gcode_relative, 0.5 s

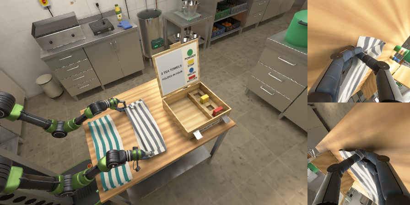R 685 -361 35, 61 -5 -79, -71 40 -58, 0, tips 0 -5 145, 12 6 147, -12 2 146. L 715 82 34, 61 -4 -79, 78 20 59, 0, tips 0 3 144, 12 0 145, -12 -7 148. Base. Camera 609 -722 952, 26 59 -76, 85 -52 -11

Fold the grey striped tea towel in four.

T1 G91 G1 X9.2 Y2.2 Z13.2
T2 G91 G1 X22.2 Y-0.3 Z12.5 A0.0 B0.0 C0.0 S0.5
